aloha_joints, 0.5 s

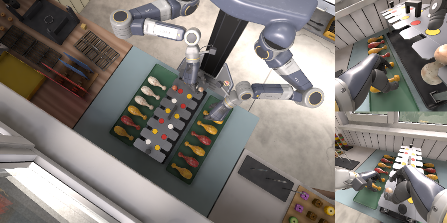R joints 28 95 -82 133 52 -75 123, 353 46 200, 0 57 -82, 100 0 0, 23, tips 16 19 124, 15 71 126, 7 44 67, -10 41 60, -22 40 54. L joints 73 68 -103 130 40 -62 70, 399 139 62, -1 -32 -95, -100 0 1, 28, tips 15 -17 125, 16 -76 126, 6 -44 74, -10 -40 66, -21 -40 59. Torso joints 509. Base. Camera 706 85 1135, -18 -12 -98, -52 85 0
[1.272, 1.191, -1.795, 2.269, 0.699, -1.080, 1.223, 0.30, 0.015, -0.017, 0.125, 0.016, -0.076, 0.126, 0.006, -0.044, 0.074, -0.010, -0.040, 0.066, -0.021, -0.040, 0.059, 0.491, 1.656, -1.431, 2.320, 0.915, -1.318, 2.142, 0.24, 0.016, 0.019, 0.124, 0.015, 0.071, 0.126, 0.007, 0.044, 0.067, -0.010, 0.041, 0.060, -0.022, 0.040, 0.054, 0.509, 0.000, 0.000, 0.000]

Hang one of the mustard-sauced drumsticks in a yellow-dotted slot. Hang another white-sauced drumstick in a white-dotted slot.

[1.270, 1.149, -1.856, 2.246, 0.619, -1.066, 1.235, 0.29, 0.015, -0.016, 0.125, 0.015, -0.076, 0.126, 0.006, -0.043, 0.074, -0.010, -0.040, 0.065, -0.021, -0.040, 0.059, 0.853, 1.680, -1.148, 2.310, 1.294, -1.315, 1.717, 0.30, 0.015, 0.016, 0.125, 0.015, 0.077, 0.125, 0.006, 0.044, 0.074, -0.010, 0.041, 0.065, -0.022, 0.040, 0.058, 0.509, 0.000, 0.000, 0.000]
